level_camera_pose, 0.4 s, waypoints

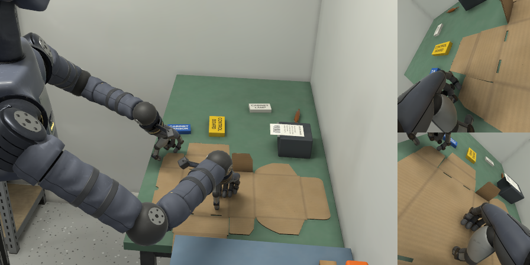R 78 968 1263, 0 100 0, 24 0 97, 46, tips 14 14 124, 20 76 124, 4 75 124, -12 77 122, -27 79 110. L -89 966 1491, -11 99 4, -70 -5 -71, 38, tips 15 -11 113, 14 -85 114, 6 -43 74, -10 -40 66, -21 -39 60. Base. Camera 1785, 1 50 86, 100 -2 0
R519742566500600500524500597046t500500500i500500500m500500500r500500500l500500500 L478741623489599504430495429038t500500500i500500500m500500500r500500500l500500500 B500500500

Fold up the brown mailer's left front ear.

R519748565500600498524502597031t501512499i500497500 L477733614506598518422516439035i502507499
